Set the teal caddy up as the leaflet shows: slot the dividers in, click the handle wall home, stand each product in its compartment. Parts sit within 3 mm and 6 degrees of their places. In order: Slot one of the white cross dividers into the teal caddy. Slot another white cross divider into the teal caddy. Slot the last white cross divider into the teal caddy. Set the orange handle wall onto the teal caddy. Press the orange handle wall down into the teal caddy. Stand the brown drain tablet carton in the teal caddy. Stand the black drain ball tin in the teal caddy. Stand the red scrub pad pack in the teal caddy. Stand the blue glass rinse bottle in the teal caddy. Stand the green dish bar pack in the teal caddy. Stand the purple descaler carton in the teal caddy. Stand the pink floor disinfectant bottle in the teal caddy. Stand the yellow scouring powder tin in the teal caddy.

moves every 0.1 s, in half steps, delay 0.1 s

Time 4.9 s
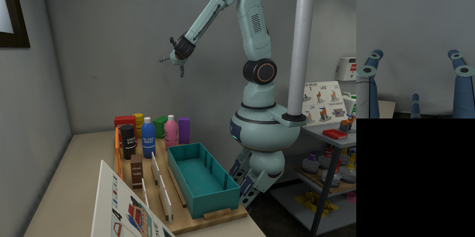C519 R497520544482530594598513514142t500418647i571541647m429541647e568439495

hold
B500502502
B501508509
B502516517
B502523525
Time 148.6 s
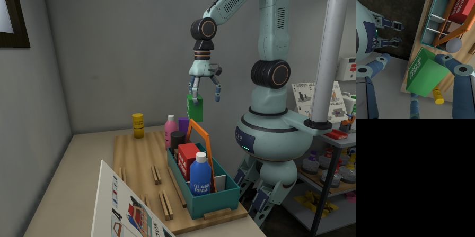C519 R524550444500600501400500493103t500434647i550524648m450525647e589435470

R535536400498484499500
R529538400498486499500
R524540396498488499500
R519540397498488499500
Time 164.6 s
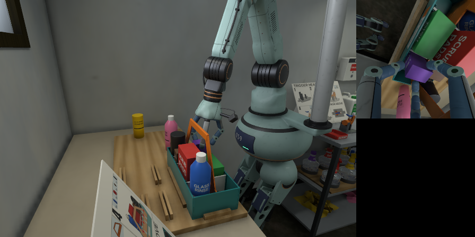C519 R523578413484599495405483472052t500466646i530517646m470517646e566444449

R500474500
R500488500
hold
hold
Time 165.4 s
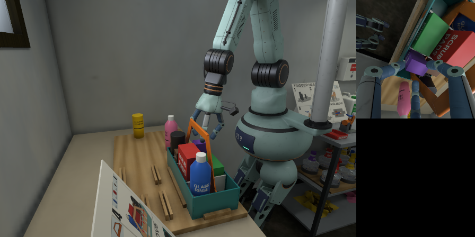C519 R523574413484599495405483472052t500466646i530517646m470517646e569442452

R502480509500492500500t500509500i496498500m504498500
R502460521502484501500
R497450545504480499500t500504500m504498500
R489450566506478495500t500502500i496498500m504498500
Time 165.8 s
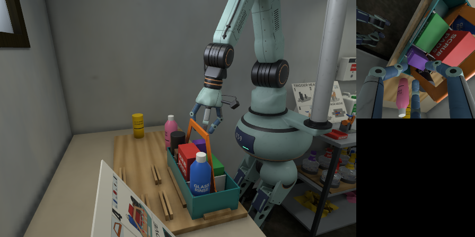C519 R523568416484599495408483464043t500473646i527515646m473515646e573440456

R476456576506480493500m504498500
R463466579506484493500i497498500
R449476577506486493500t500502500i498499499m503499499
R439486574504488493500t500506498i493496497m507496497
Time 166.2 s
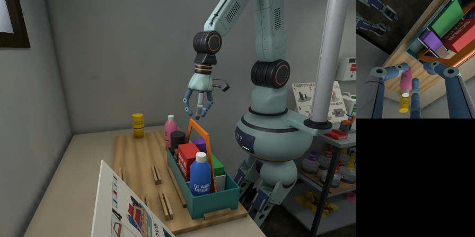C519 R517559433489599496414489451037t500474646i523514646m477513646e579437464

R431494572504488493500t500501500i498499500m502499500
R427500566506490493500t500503499i494497499m506497498
R428510561506492493500t500497502i502501502m497502502
R434516556504494493500t500497501
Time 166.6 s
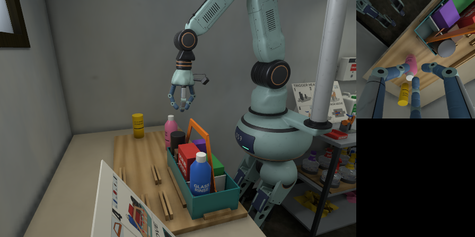C519 R502558448495600498417495444027t500478645i519511645m482510645e571439466

R450516544504498495500
R468514530503498497500
R485510515
hold
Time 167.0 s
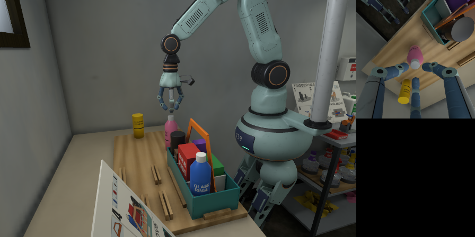C519 R493561456500600500419500441034t500474646i521512646m479513647e560444466

hold
hold
hold
R498524499
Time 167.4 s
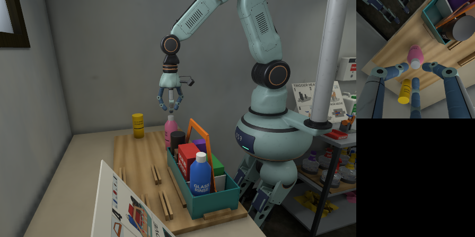C519 R493561456499600500419500441034t500474646i521512646m479513647e559444466

R499546498
R501550498
R500540500
R500522500
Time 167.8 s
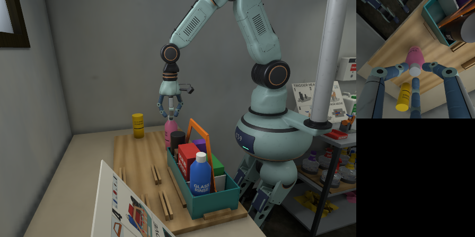C519 R492570456500600500419500442034t500474646i521512646m479513647e554447465

hold
hold
R500500500t500506500i495497500m504497500
Rt500511500i492495500
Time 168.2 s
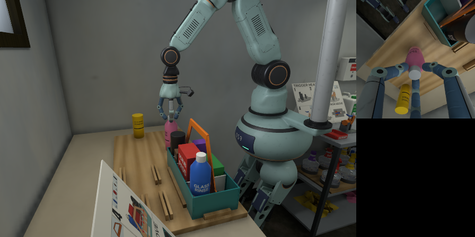C519 R492572456499600500419499442034t500474646i521512646m479513647e553448465

Rt500507500i496498500m505497500
Rt500499500i496497500m505497500
Rt500504498i495497498m504498498
Rt500512495i487492493m512493493
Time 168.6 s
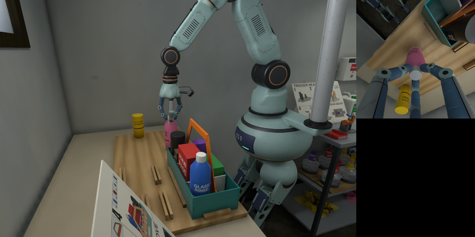C519 R492572456499600500419499442024t500479647i517509647m483510647e553448465

Rt500517493i482491490m516491491
Ri483490490m516491491
R500494500
R502474499500498500500
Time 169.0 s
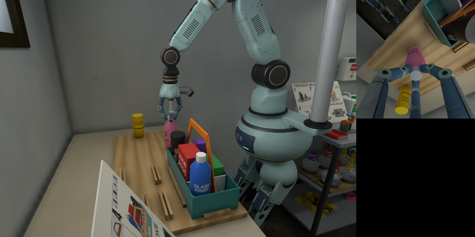C519 R492572456499600500419500442020t500483646i515509646m484510646e553448465

R510452495500494500500i482488489m517489490
R530436482500490500500t500516492i480487487m519488488
R548432470500488500500t500518491i478486486m521487487
R562434459500490500500t500519490i477485485m522487486
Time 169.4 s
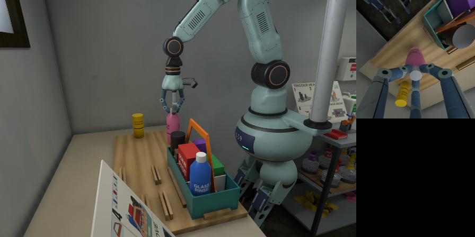C519 R497561453499600500422499437020t500483646i515509646m484509646e560444466

R566442452501492498500
R567450442501490498500
R561462434498490499500
R549478425498492499500
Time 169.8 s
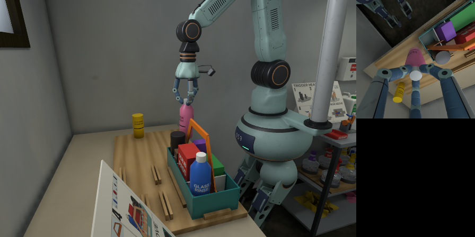C519 R511549442499600501427500432020t500483646i515509646m484509646e577438466

R535494423499494498500
R517508434499494498500
R503512453498494499500
R498508477
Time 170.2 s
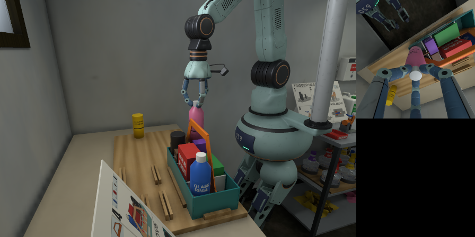C519 R518549428499600500431500428020t500483646i515509646m484509646e580437465

R500502494
hold
hold
hold
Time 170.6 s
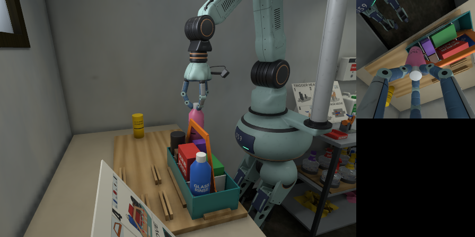C519 R517550426499600500431499427020t500483646i515509646m484509646e578438463

hold
Ri478484485m521486486
hold
hold
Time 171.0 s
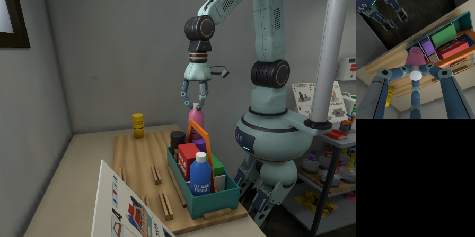C519 R517550426499600499431499427020t500483646i515509646m484509646e578438463

R499508502
R497520503501500498500
R498532501
R498542499
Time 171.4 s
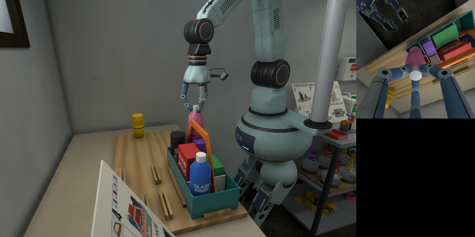C519 R517553426500600500431500427020t500482646i515509646m484509646e577438463

R500552500
R500558500
R499552502
R500540500
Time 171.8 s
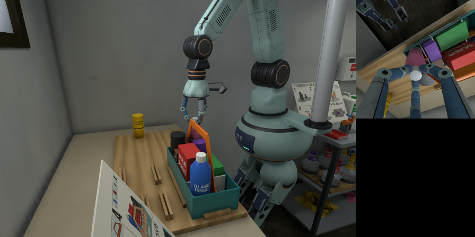C519 R517565426500600500431500427020t500482646i515509646m484509646e570441458

R500526500
R502516501
hold
hold
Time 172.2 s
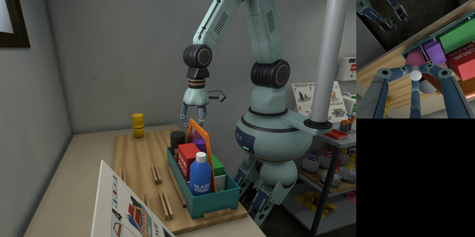C519 R517571426500600500431500427020t500482646i515509646m484509646e565443456

hold
R500500500t500510495i488491493m511493494
Rt500500499i499500500m501500500
Rt500498500i502501500m498501500
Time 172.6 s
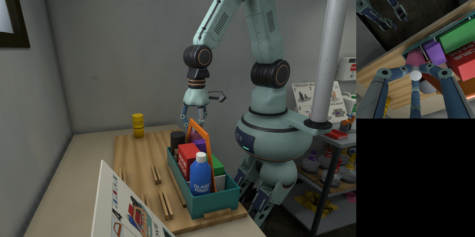C519 R517571426500600500431500427020t500482646i515509646m483509646e565443456

Rt500496500i504502500m497502500
Rt500494500i506503500m495503500
Rm495503500
Rm498502500
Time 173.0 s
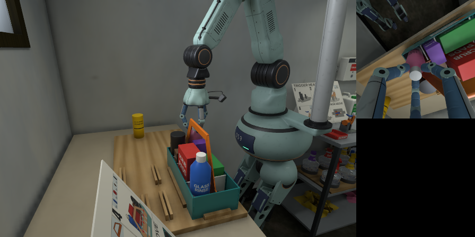C519 R517571426500600500431500427031t500476646i520511647m479512646e565443456

hold
hold
hold
hold
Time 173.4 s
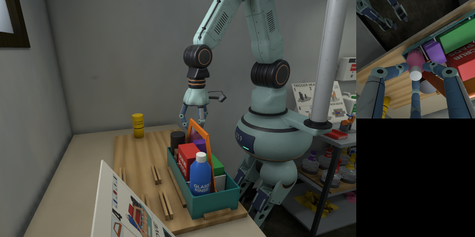C519 R517571426500600500431500427035t500474646i522513647m478513646e565443456

hold
R500494500
R500482500
R500476500
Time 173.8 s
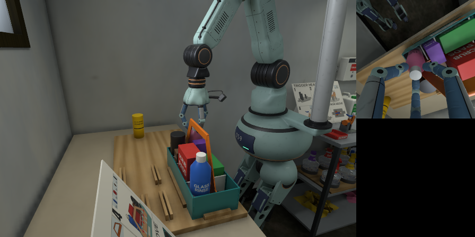C519 R517570426500600500431500427035t500474646i522513647m478513646e565443456

R500476500
R500482500
R500492500
hold
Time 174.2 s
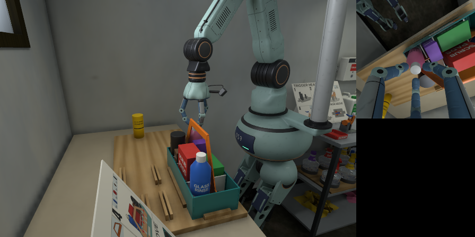C519 R517565426500600500431500427035t500474646i522513647m478513646e569441458

hold
hold
hold
hold
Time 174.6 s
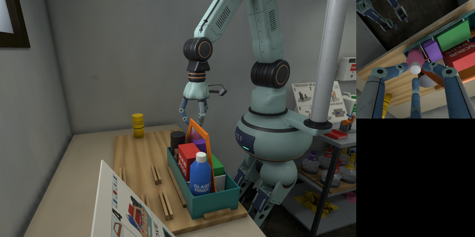C519 R517565426500600500431500427035t500474646i522513647m478513646e569441458

hold
R496486515502502501500t500488500i511506500m489506500
R490472535501504502500t500484500i514508500m486507500
R475472557498508508500
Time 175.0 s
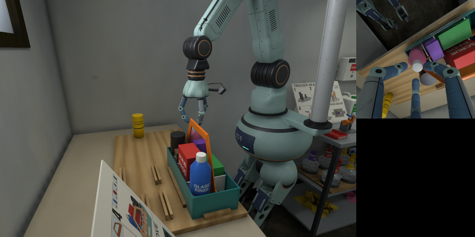C519 R516563428500600500431500428046t500468647i527515647m473516646e569441459

R459480576499516512500
R447488576498524514500
R434492569497528518500m499501500
R426496562497530518500
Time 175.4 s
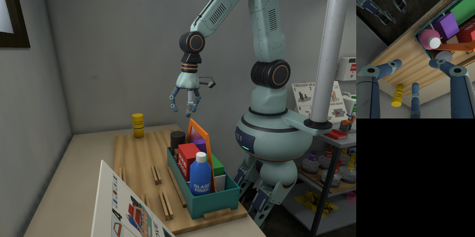C519 R506559443491600498422492438067t500459647i536520647m464520646e573439465

R420502560496530515500
R416506559494530515500
R416508559494528513500
R418510560495524511500
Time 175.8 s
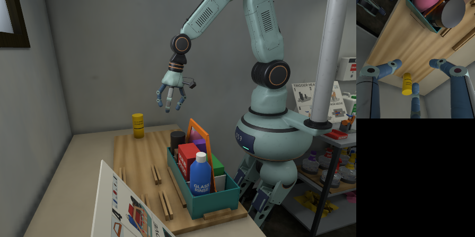C519 R488560457479598497411480458067t500458647i536521647m464521646e567441467

R420514562495522511500
R422516563495520509500
R425516566496518507500
R426518570496518507500
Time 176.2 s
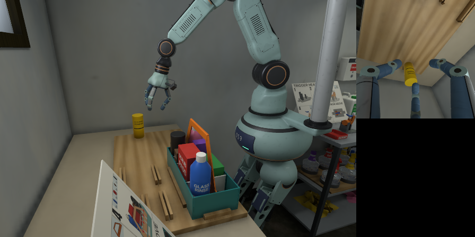C519 R470562470473596497407473474067t500458647i536521647m464521646e555446471

R430520569496516505500
R434522569497514503500
R440522564497512503500
R454518551497510503500
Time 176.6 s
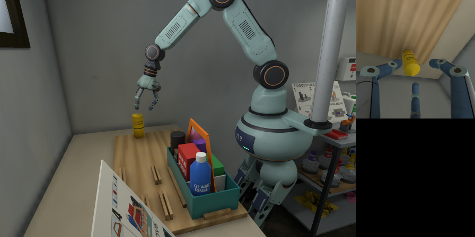C519 R455567486470595497406470486067t500458647i536521647m464521646e543454477

R471512535498508501500
R487506517
hold
R500500500
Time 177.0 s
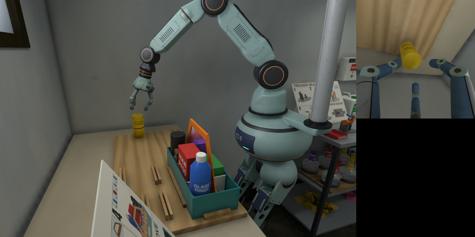C519 R449569492469595497405469491067t500458647i536521647m464521646e537459481

hold
hold
R498520499
R498542499
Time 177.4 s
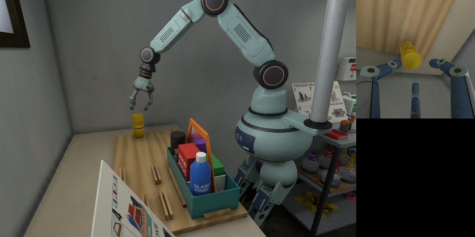C519 R449569492469595497405469491067t500458647i536521647m464521646e537459481

R498552499
R500550500
R502544499
R501534498
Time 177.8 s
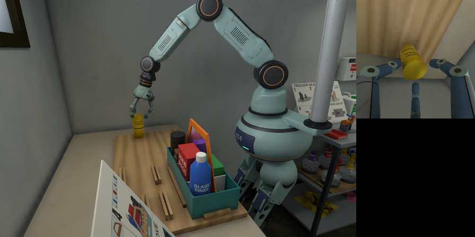C519 R449581492469595497405469491067t500458647i536521647m464521646e533463482

R500518500
hold
hold
R500500500t500506500i495497500m505497500
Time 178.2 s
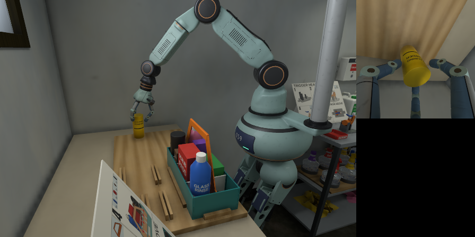C519 R449584492469595497405469491067t500458647i536521647m464521646e531465482

Rt500511500m509495500
Rt500505500i495497500m505497500
Rt500499500i495497500m504498500
Rt500501500i498499500m501499500
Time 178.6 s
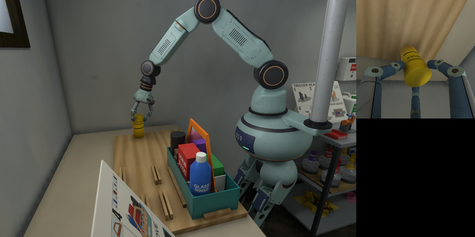C519 R449584492469595497405469491055t500465647i531518647m469518647e531466482

Rt500510498i490494497m510494497
Rt500518495i481489492m520489492
Rt500522492i474486488m526485488
hold
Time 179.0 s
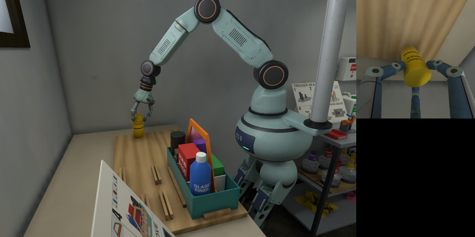C519 R449584492469595497405469491051t500467647i529517646m471517646e531466482

Rt500520493m525486489
R501494498i476486489
R507478496
R515460492
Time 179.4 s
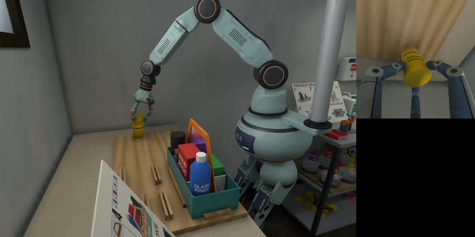C519 R449583492469595497405469491051t500467646i529517646m471517646e531465482

R536446477500502500500
R554442464
R565440454500502500500
R571442450
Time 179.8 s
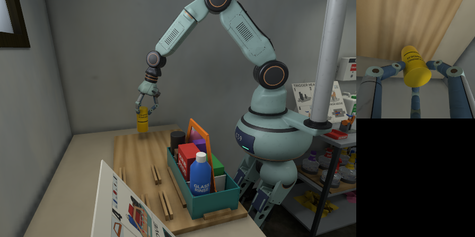C519 R458572486469595497405469492051t500467646i529517646m471517646e540456479

R572442446
R570444443500502500500
R570446443
R569446441
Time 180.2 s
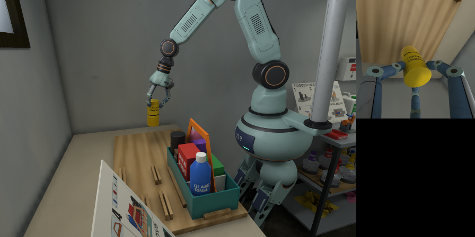C519 R474560474468595498405468493051t500467646i529517646m471517646e557445473

R568448438499502498500
R569450434
R569450433
R567454434
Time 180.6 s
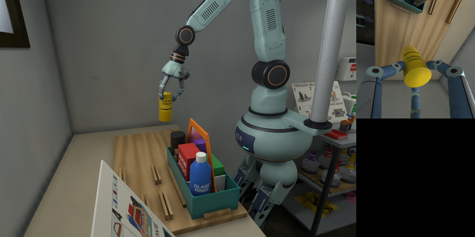C519 R490549460469595498405469494051t500467646i529517646m471517646e576438469

R566456431i475487489m525487489
R565458427498502499500
R565462425
R564464423501502498500
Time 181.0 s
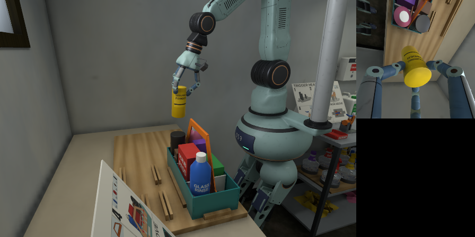C519 R504539445468595498405468495051t500467646i529517646m471517646e592435471

R561468420
R560474415
R558480413498500499500
R555486412
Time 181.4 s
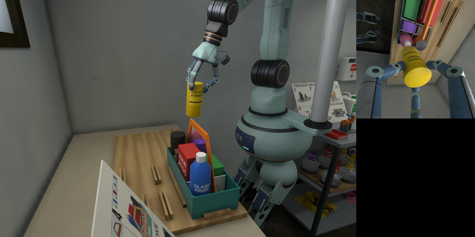C519 R518533428468595499405469496051t500467646i529517646m471517646e598434476

R549494408
R547502403499502498500
R543514402
R539524401i475487489m526488489
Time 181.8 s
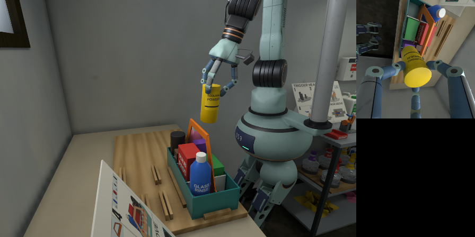C519 R529533408469595500405469497051t500467646i529517646m471517646e593435474

R529536406
R522548409498500499500
R515560413
R508570423
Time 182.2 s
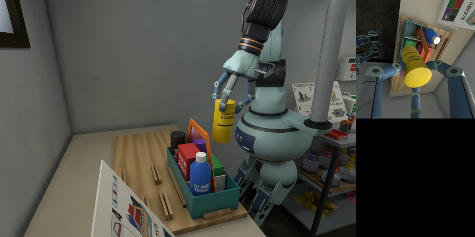C519 R535542388469595500405469497051t500467646i529517646m471517646e585437458

R502578434
R497576447
R495560467
R498540487
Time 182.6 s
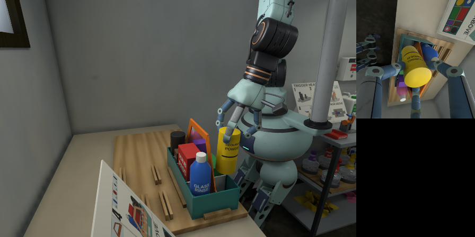C519 R535558375469595500405469497051t500468646i529517646m471517646e578443440

R499520496
hold
R500500500
Ri474488489
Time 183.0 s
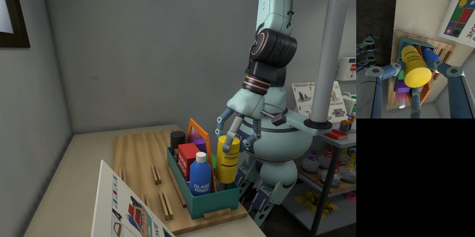C519 R535562373469595499405469497051t500468646i529517646m471517646e576446436

hold
hold
hold
R492508500501500498500
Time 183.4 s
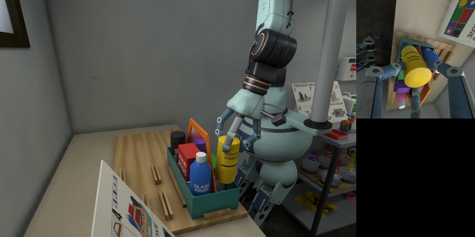C519 R535562373469595499405469497051t500468646i529517646m471517646e576446436

R485518500499502496500
R490532499499502496500
R496542499
R500554500
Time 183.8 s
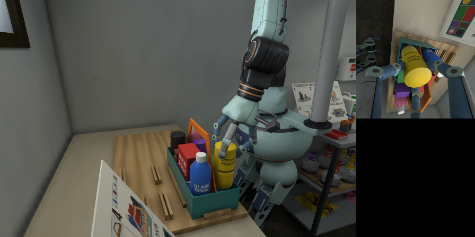C519 R533568373472596499404472498051t500468646i529517646m471517646e574448433

R500558500
R502552501
R502540501
R500526500
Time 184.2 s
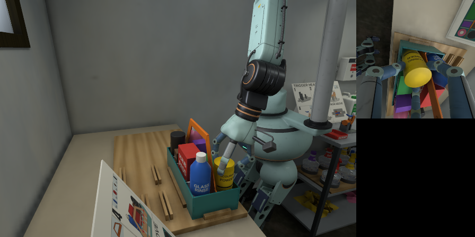C519 R533580373472596499404472498051t500468646i529517646m471517646e571453426

R500516500
hold
R500500500
hold
